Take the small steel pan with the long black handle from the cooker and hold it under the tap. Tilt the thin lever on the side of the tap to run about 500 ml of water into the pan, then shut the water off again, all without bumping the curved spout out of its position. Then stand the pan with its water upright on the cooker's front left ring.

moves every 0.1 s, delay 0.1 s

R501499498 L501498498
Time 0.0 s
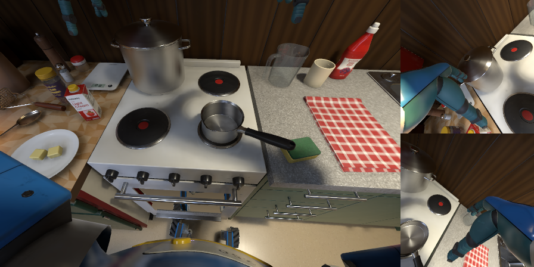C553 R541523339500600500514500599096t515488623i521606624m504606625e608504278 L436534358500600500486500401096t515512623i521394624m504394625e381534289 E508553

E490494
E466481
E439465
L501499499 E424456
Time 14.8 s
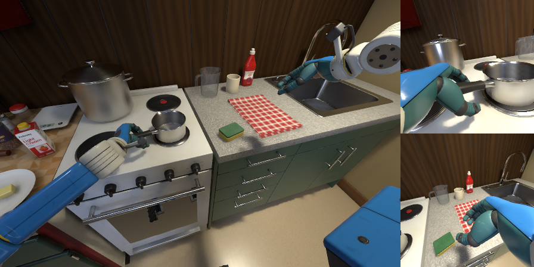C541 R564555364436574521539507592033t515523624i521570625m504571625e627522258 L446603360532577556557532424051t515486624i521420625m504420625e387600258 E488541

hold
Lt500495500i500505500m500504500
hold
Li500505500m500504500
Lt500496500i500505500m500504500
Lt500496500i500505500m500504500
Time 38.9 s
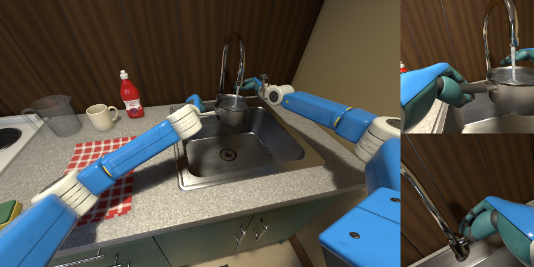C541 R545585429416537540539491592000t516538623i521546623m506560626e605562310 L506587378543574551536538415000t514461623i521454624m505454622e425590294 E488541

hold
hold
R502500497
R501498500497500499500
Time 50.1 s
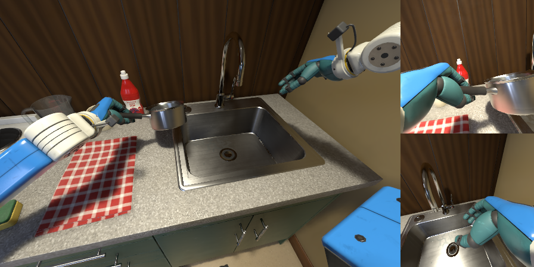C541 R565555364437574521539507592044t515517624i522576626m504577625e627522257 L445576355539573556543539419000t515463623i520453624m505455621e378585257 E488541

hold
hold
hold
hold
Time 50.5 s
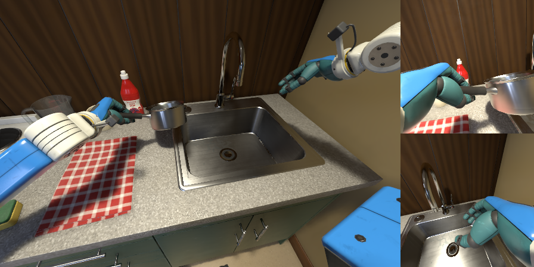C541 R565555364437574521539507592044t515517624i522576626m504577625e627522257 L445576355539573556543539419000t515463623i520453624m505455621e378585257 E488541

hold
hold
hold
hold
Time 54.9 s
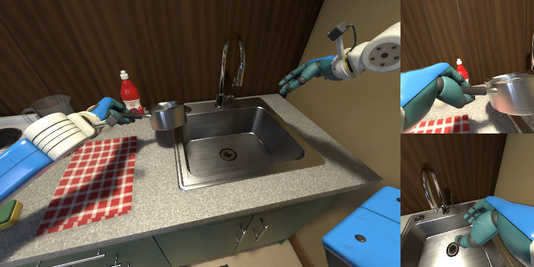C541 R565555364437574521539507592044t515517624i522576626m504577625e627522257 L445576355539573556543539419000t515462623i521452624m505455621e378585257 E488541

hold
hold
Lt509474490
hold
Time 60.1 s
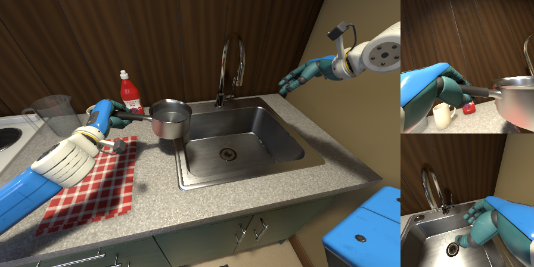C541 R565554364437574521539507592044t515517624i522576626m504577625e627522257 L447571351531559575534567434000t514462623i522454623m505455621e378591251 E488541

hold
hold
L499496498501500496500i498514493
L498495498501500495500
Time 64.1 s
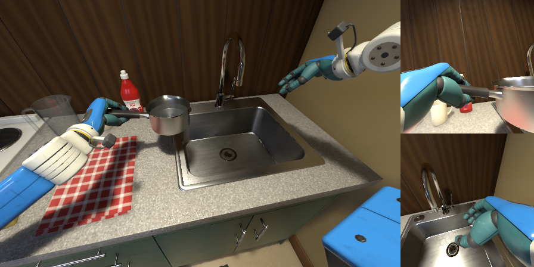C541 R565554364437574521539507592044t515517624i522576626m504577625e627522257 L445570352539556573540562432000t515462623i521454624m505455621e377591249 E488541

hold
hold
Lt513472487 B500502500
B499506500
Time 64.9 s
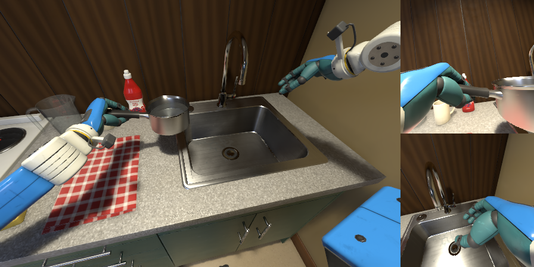C541 R565555364436574521539507592044t515517624i522576626m504577625e626522257 L444570352539556573540562432000t515462623i521453624m505455621e377591248 E488541

B493532500
B493536500
B493540500
B492545500
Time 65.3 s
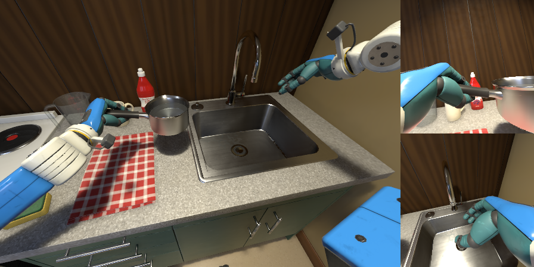C541 R565554364437574521539507592044t515517624i522576626m504577625e628522258 L444570352539556574540562432000t515462623i521453624m505455621e378591249 E488541

B490550500
B489553500
L497496496 B489556500
B489560500
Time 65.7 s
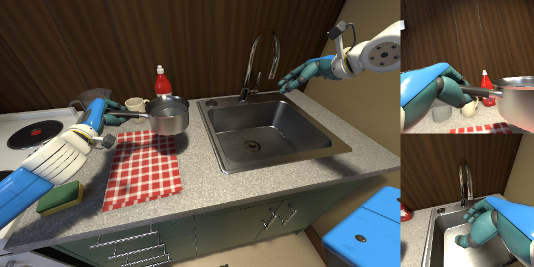C541 R565554364437574521539507592044t515517624i522576626m504577625e629522258 L444570352539556574540562432000t515462623i521453624m505455621e379591249 E488541

B488564500
B488566500
B487567500
B487569500
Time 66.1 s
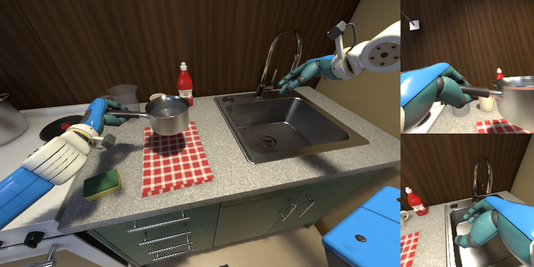C541 R565554364437574521539507592044t515517624i522576626m504577625e629522259 L444570352539556574540562432000t515462623i521453624m505455621e380591249 E488541

B486571500
B486574499
B486575499
B486575500
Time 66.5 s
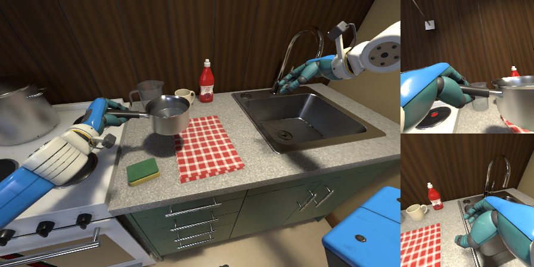C541 R565555364436574521539507592044t515517624i522576626m504577625e630522259 L444570352539556573540562432000t515462623i521453624m505455621e380591250 E488541

B485575500
B486575500
B486574500
B486573500
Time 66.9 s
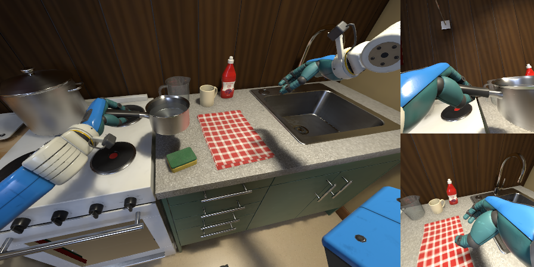C541 R565554365437574521539507592044t515517624i522576626m504577625e630522259 L445570352539555574540562432000t515462623i521453624m505455621e381591250 E488541

B486573500
B487570500
B486569500
B487568500
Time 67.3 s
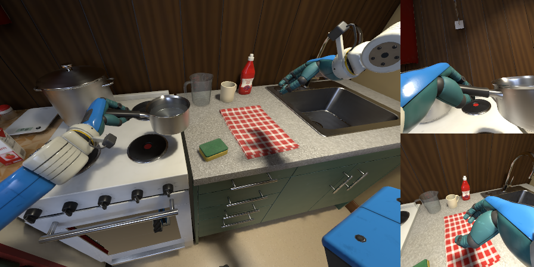C541 R565554365437574521539507592044t515517624i522576626m504577625e630522259 L445570352539556574540562432000t515462623i521453624m505455621e381591250 E488541

B488564500
B488562500
B489558500
B490556500
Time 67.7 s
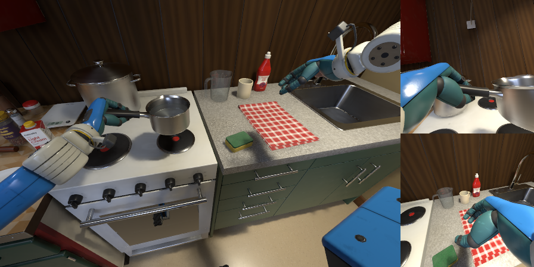C541 R566554365437575521539507592044t515517624i522576626m504577625e631522259 L445570352539555574540561432000t515462623i521453624m505455621e381591250 E488541

B490552500
B490548500
B491544500
B493539500
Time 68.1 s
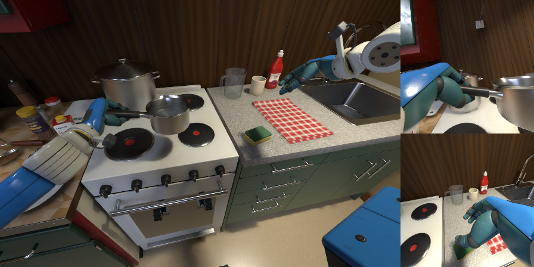C541 R565554365437575521539507592044t515517624i522576626m504577625e630522258 L445570352539555574540561432000t515462623i521453624m505455621e380591250 E488541

B494535500
B494530500
B495525500
B496520500
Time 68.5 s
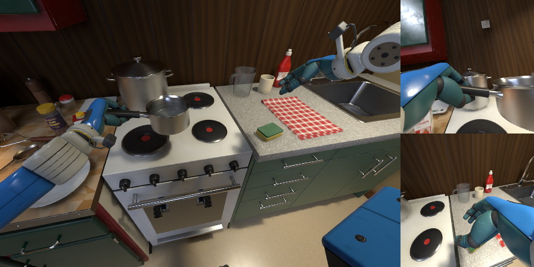C541 R566554365437575521539507592044t515517624i522576626m504577625e629522258 L445570352539555573540561432000t515462623i521453624m505455621e380591249 E488541

B497515500
B498510500
hold
hold
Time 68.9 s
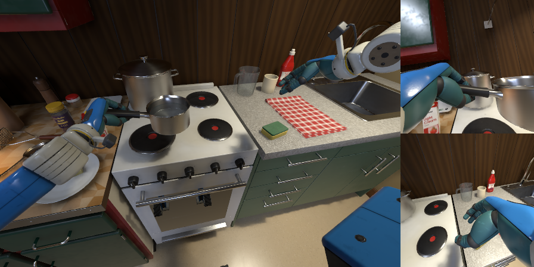C541 R566554365437575521539507592044t515517624i522576626m504577625e628522258 L445570352539555574540562432000t515462623i521453624m505455621e379591249 E488541

hold
hold
hold
hold
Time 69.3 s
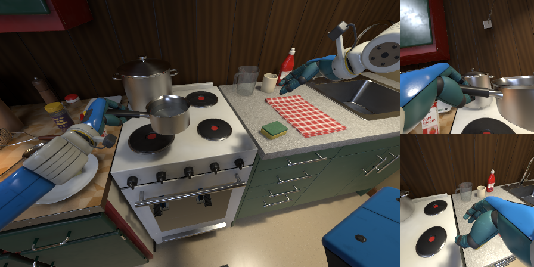C541 R565555365437574521539507592044t515517624i522576626m504577625e626522257 L445570352539556573540562432000t515462623i521453624m505455621e377591249 E488541

L496498498
L493500499501499497500
L489504501501498497500
L485506503500497497500
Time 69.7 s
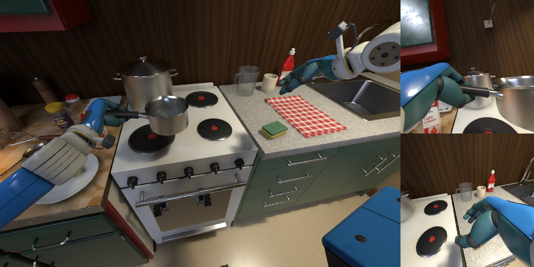C541 R565554364437574521539507592044t515517624i522576626m504577625e627522257 L443571352538556574541562433000t515462623i521453624m505455621e377592248 E488541

L479510506500495497500
L475511507501494497500
L472514508501494497500
L472515508501494497500e500505490
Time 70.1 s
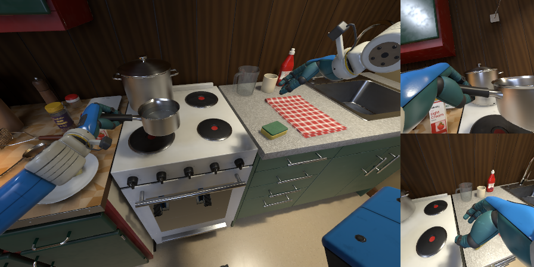C541 R565554364437574521539507592044t515517624i522576626m504577625e627522257 L435577356533556576545562435000t515462623i521453624m505455621e377594244 E488541

L472516507500494497500e501505491
L474517507500494497500
L479518505501496497500
L486521503501497497500
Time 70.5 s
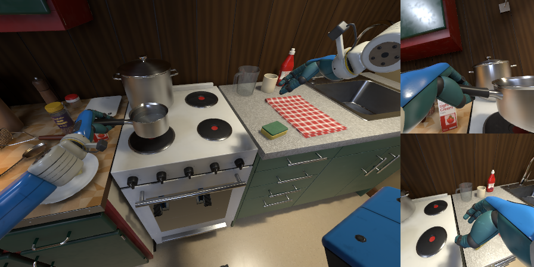C541 R565554365437574521539507592044t515517624i522576626m504577625e627522257 L424585360527557578550561438000t515462623i521453624m505455621e377596241 E488541

L493521500
L498517498
L501512497
L501507497
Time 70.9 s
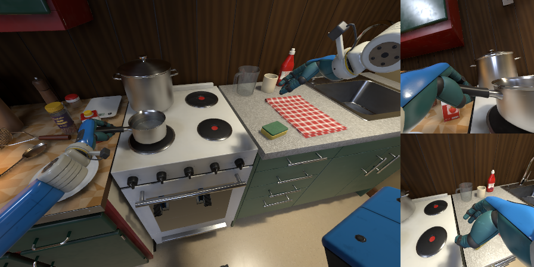C541 R565554364437574521539507592044t515517624i522576626m504577625e627522257 L421594361525557578550561439000t515462623i521453624m505455621e380601237 E488541

L500503498
L500498498
L500495498502500497500
hold
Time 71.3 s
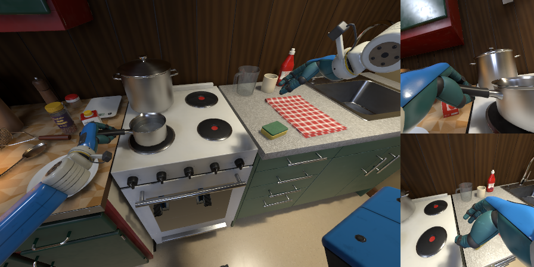C541 R565554364437574521539507592044t515517624i522576626m504577625e627522257 L421596361525557578551561439000t515461623i521453624m505455621e381603237 E488541

hold
hold
hold
L500498497
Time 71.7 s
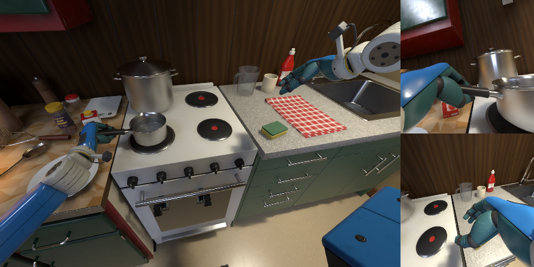C541 R565554364437574521539507592044t515517624i522576626m504577625e627522257 L421596361525557578550561439000t515462623i521453624m505455621e382603237 E488541

L500500497
L500501497
L500501498
L500502498
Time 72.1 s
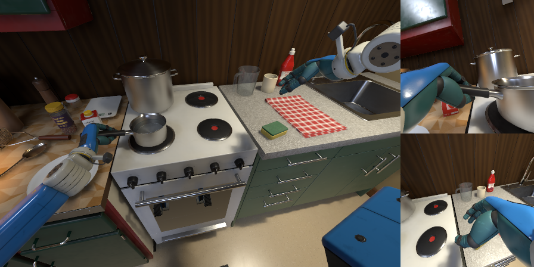C541 R565554364437574521539507592044t515517624i522576626m504577625e627522257 L421597361525557578550561439000t515461623i521453624m505455621e382604236 E488541

L500502497e502502499
L500502497e501501499
L500502497e502503499
L500503498e504505499
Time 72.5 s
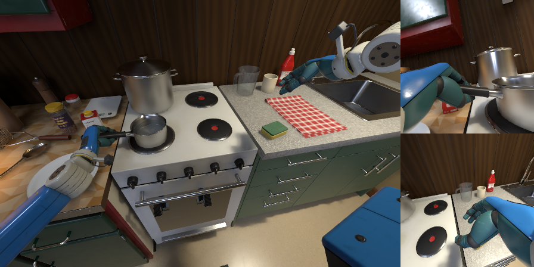C541 R565554365437574521539507592044t515517624i522576626m504577625e627522257 L421600361525556579551561440000t515461623i521453624m505455621e382604236 E488541

L500503498i498515492e504505499
L500496498501500497500
hold
hold
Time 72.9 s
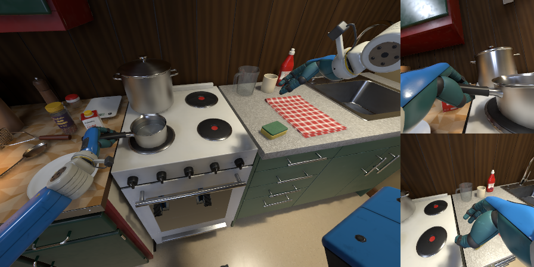C541 R565554365437574521539507592044t515517624i522576626m504577625e627522258 L421600361526556579551561440000t516460623i521452624m505455621e383605235 E488541

Li499514493
hold
hold
L501498499500500501500t509481492i500510495
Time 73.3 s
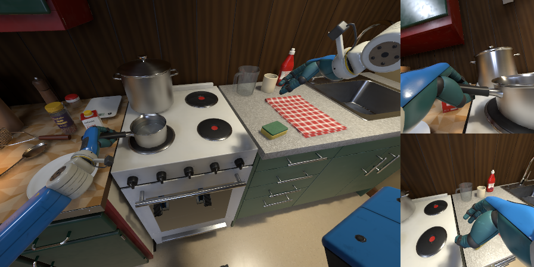C541 R565554365437574521539507592044t515517624i522576626m504577625e627522257 L421600361526556579551561440000t516460623i520452624m505455621e383605235 E488541

Lt503494498i500503499m500501500
L500498499500500499500t500501500i500499500m500499500
Lt500504500i499497500m500496500
L500498498t501505500i500493500m500492501
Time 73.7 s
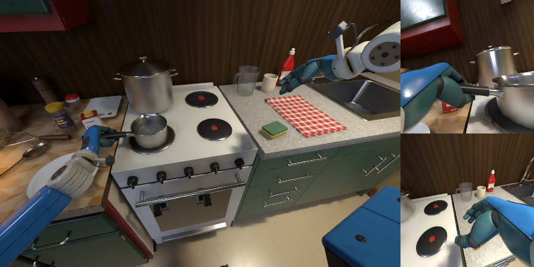C541 R565554365437574521539507592044t515517624i522576626m504577625e627522258 L421600361524557579550562440000t515463623i520451625m505455621e382605236 E488541

Lt501520501i500479502m500474505
Lt501534500i500469501m500473503
Li500475501m500473502
Lt500512500i500484499m500484500
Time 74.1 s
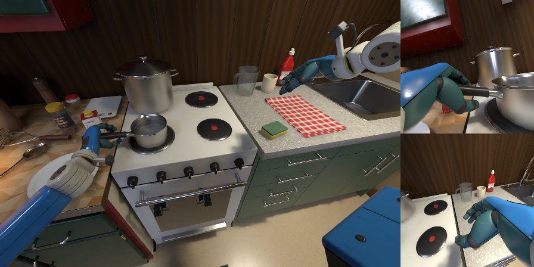C541 R565554365437574521539507592044t515517624i522576626m504577625e627522258 L421600361525556579550562440043t516486625i520427626m505430625e382605236 E488541

Lt499498500m500491500
L499499498
L498496494
L497493488
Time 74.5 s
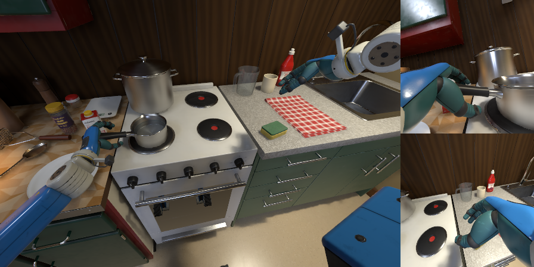C541 R565554365437574521539507592044t515517624i522576626m504577625e627522258 L421600361525557578550562439058t515490624i521417625m505418625e382605236 E488541

L495487478
L493482471
L490476468i501500500e483478474
L488472469e481471474
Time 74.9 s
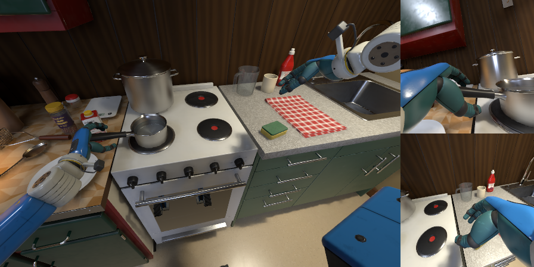C541 R565554365437574521539507592044t515517624i522576626m504577625e627522258 L419595352525556579551562440057t515490624i521417625m505418625e379602230 E488541

L485468474e481466478
L484465479
L484464483
L485467485
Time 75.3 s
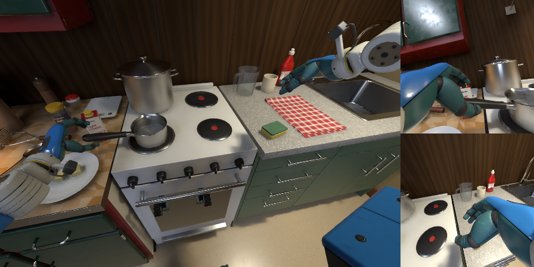C541 R565554365437574521539507592044t515517624i522576626m504577625e627522258 L413582343525556579551562440057t515490624i521417625m505418625e372589220 E488541

L489475489
L493483492
R500499499
hold
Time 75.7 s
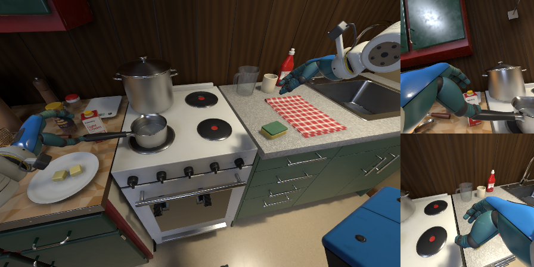C541 R565554365437574521539507592044t515517624i522576626m504577625e627522258 L409573339525556579551562440057t515490624i521417625m505418625e368579215 E488541

hold
hold
L500498499
hold
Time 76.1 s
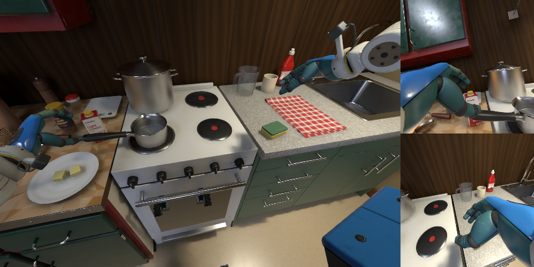C541 R565554365437574521539507592044t515517624i522576626m504577625e627522258 L409573339525556579551562440057t515490624i521417625m505418625e368578215 E488541

hold
hold
hold
hold
